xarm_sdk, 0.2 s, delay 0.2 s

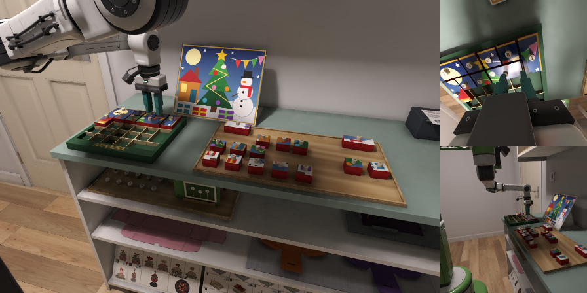R 683 214 83, 0 0 -100, -11 -99 0, 30. Base. Camera -86 -238 467, 82 23 -52, 27 -96 0
arm.set_servo_cartesian([682.6, 214.5, 83.0, -179.9, 0.2, -6.3])
arm.set_gripper_position(268)
base.move(0.0, 0.0, 0.0)

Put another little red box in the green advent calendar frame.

arm.set_servo_cartesian([682.2, 119.4, 88.2, -179.8, 0.2, -23.5])
base.move(0.2, 0.0, 0.0)
